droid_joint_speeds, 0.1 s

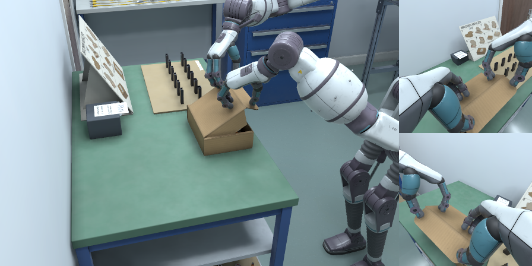R joints 63 46 -55 107 62 -66 40, 680 -98 1040, -15 29 -94, 95 31 -6, 47, tips 21 24 153, 34 92 154, 9 91 154. L joints 45 21 -24 106 43 -88 25, 685 49 1038, -15 -30 -94, -95 32 5, 48, tips 21 -24 154, 34 -92 154, 9 -93 154. Torso joints 553. Base. Camera 1107 1102 1656, -22 -81 -55, -96 26 0

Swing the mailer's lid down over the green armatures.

[-0.21, 0.14, -0.06, 0.26, -0.62, 0.53, 0.13, 0.61, 0.000, 0.000, 0.000, 0.000, 0.000, 0.000, 0.000, 0.000, 0.000, -0.32, 0.08, 0.01, 0.30, -0.39, 0.59, -0.12, 0.60, 0.000, 0.000, 0.000, 0.000, 0.000, 0.000, 0.000, 0.000, 0.000, 0.003, 0.000, 0.000, 0.00]
